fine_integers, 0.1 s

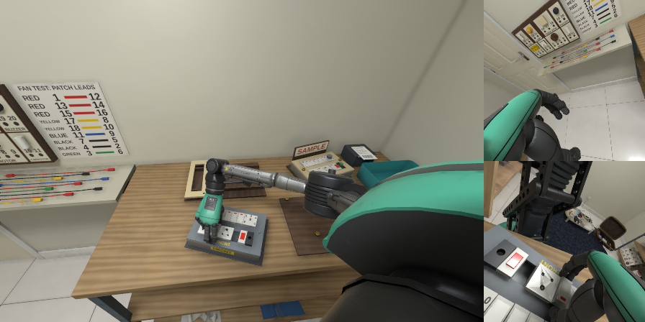R 435 -194 59, 0 0 -100, -66 75 0, 49, tips 15 14 124, 24 78 125, 6 78 125, -10 42 56, -22 41 51. L 424 520 378, 0 -1 -100, -100 0 0, 55, tips 15 -12 124, 24 -81 126, 6 -82 125, -10 -40 66, -21 -39 60. Base. Head -35 37. Camera 93 -50 637, 64 -46 -61, -58 -82 1
43548,-19430,5925,11080,-29379,-2,4879,1516,1429,12401,2354,7771,12506,633,7845,12482,-999,4218,5646,-2192,4087,5149,42357,51993,37788,22201,-22146,32,5464,1524,-1188,12421,2422,-8146,12554,622,-8159,12528,-965,-3988,6605,-2105,-3872,6003,0,0,0,-6170,6407

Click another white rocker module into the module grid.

43538,-19448,5785,11065,-29377,5,6003,1516,876,12401,2354,8467,12506,633,8367,12489,-1001,4074,6150,-2086,3926,5613,42384,51982,37784,22188,-22156,22,5506,1519,-1128,12421,2426,-8151,12552,628,-8210,12520,-969,-4000,6585,-2080,-3863,5998,-7,-13,-1,-6170,6407
